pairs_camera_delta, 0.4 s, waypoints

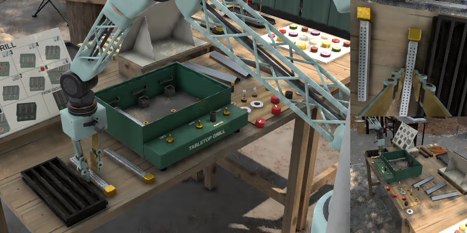R -280 183 1688, 2 86 51, -76 34 -55, 23. Base. Camera 1043, -2 -86 -51

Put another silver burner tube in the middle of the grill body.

position x=+0 y=-16 z=-9 rotation rx=+0.1 ry=+0.0 rz=+0.0 grip=-23
